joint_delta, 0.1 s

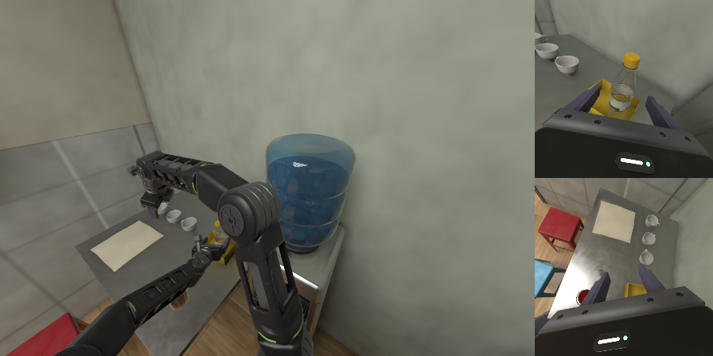R joints -18 18 -20 79 -20 53 152, 659 -297 396, 52 -8 -85, 42 -84 33, 61. L joints -34 77 19 71 20 -14 125, 541 -434 158, 46 -76 -45, -85 -52 0, 97. Torso joints 520. Camera 23 -78 834, 48 -72 -50, -84 -55 0

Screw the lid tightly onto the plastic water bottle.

L509423501589520489499500
